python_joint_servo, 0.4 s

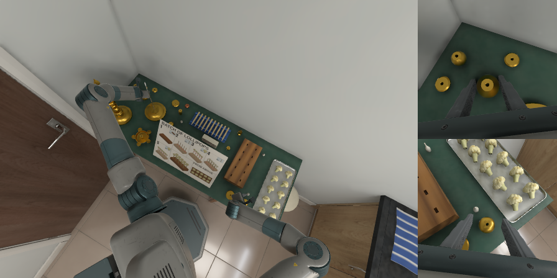R joints 94 4 -130 122 -131 77 -37, 510 -24 73, 49 -10 -87, -20 -98 0, 68. L joints 33 97 -92 77 63 -16 81, 275 934 18, 22 45 -87, 90 -44 0, 53. Torso joints 776. Base. Camera 214 106 1227, 24 25 -94, 87 -49 9
right.servo_j([1.646, 0.068, -2.269, 2.125, -2.290, 1.348, -0.642])
right.gripper.move(0.068)
left.servo_j([0.571, 1.694, -1.604, 1.342, 1.097, -0.280, 1.409])
left.gripper.move(0.053)
torso.move(0.776)
base.move(0.000, 0.000, 0.000)

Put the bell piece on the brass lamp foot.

right.servo_j([1.645, 0.068, -2.269, 2.125, -2.291, 1.348, -0.641])
left.servo_j([0.567, 1.801, -1.517, 1.438, 1.215, -0.350, 1.271])
left.gripper.move(0.043)
